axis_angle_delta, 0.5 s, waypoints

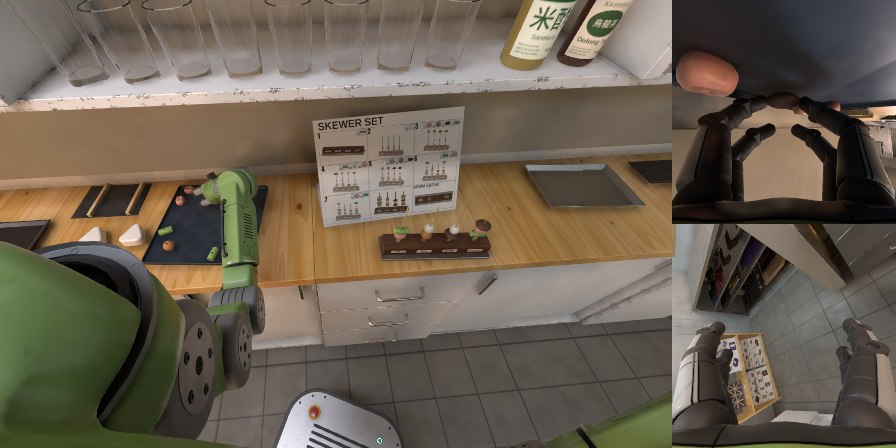R 215 -615 101, -44 -61 -66, -1 74 -68, 126, tips 18 -74 147, 18 74 147, -18 74 147, -18 -74 147. L 554 615 38, 27 77 -57, -94 33 0, 33, tips 18 23 147, 18 -26 147, -18 -18 145, -18 17 145. Base. Head 19 52. Camera 104 25 666, 58 20 -79, 33 -94 0

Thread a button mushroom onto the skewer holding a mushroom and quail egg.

right position: 0.0 0.0 0.0; thumb: 0.0 0.0 0.0; index: 0.0 0.0 0.0; middle: 0.0 0.0 0.0; ring: 0.0 0.0 0.0
left position: 0.1 -0.1 1.1; rotation: 0.53 -0.49 0.69 0.1; gripper: 1.8; thumb: 0.0 -0.5 -0.1; index: 0.0 0.8 -0.2; middle: 0.0 0.0 0.0; ring: 0.0 0.0 0.0
base: 0.0 0.0 0.0
head: 0.1 0.0
